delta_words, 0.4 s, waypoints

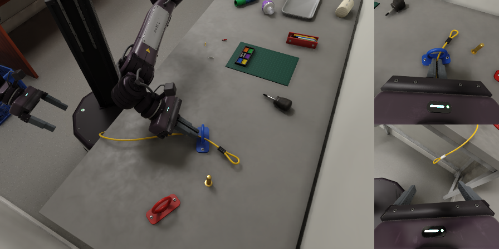R -460 648 493, 76 64 -15, 8 -32 -95, 110. L -10 588 377, 74 66 -16, -22 0 -98, 3. Camera 1419, -4 82 57, 100 5 0

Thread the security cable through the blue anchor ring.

R right 0 tipaway 0 L right 0 open 11
